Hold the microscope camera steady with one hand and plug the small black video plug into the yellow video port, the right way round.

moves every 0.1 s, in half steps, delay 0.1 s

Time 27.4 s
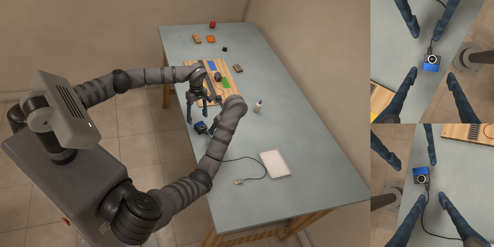C552 R559746435486596524583499555034e534728356 L536747454514597479415501447080e447687447

R549452479 L462452529
R538468485 L472466522
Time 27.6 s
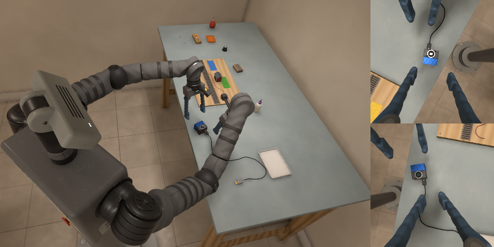C552 R564741433485596524583499555034e539724355 L533742456514597479415501447080e443684451

R523480492 L484480513
hold
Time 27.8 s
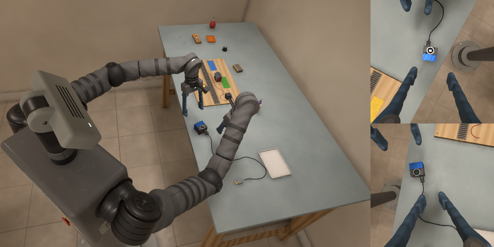C552 R567739431485596524583499555034e542721354 L531740458514597479415501447080e441683453

hold
hold
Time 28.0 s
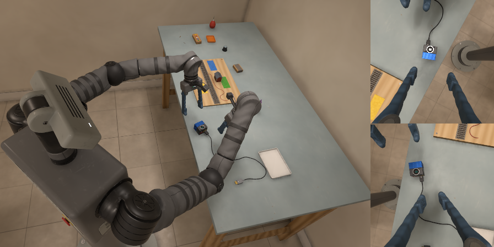C552 R568738431485596524583499555034e543720354 L530739459514597478415500447080e440682453

R501500498
hold
hold
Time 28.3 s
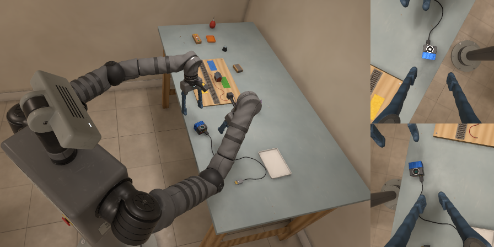C552 R568738431485596524583499555034e543720354 L530739459514597478415500447080e440682453

hold
hold
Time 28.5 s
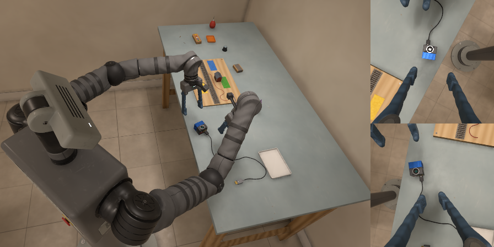C552 R568738431485596524583499555034e543720354 L530739459514597478415500447080e440682453

hold
hold
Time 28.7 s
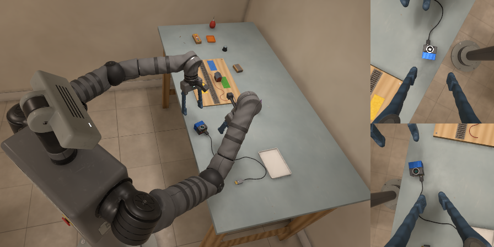C552 R568738431485596524583499555034e543720354 L530739459514597478415500447080e440682453

hold
hold
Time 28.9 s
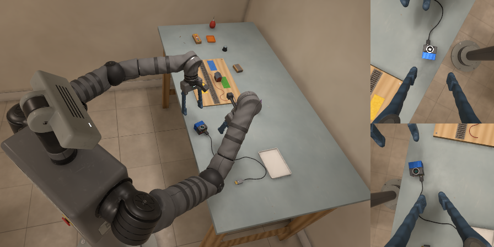C552 R568738431485596524583499555034e543720354 L530739459514597478415500447080e440682453

hold
hold
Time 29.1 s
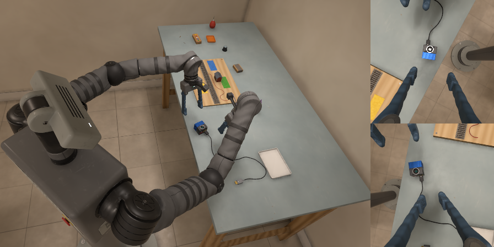C552 R568738431485596524583499555034e543720354 L530739459514597478415500447080e440682453

done
